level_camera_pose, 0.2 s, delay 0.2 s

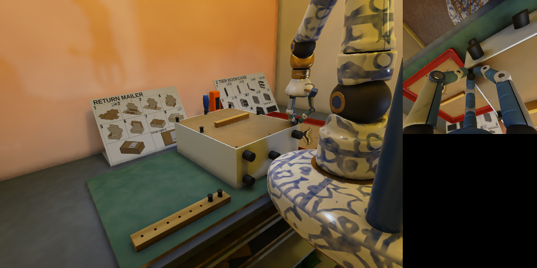R 331 265 781, 0 100 0, -90 0 43, 12, tips 0 -12 145, 13 8 146, -11 8 146. Base. Camera 434, -3 35 93, 100 7 0
R583566445500600500410500543012t500500500i500500500m500500500 B500500500

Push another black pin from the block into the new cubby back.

R579557442500600500410500543035t500487501i509505500m489505500
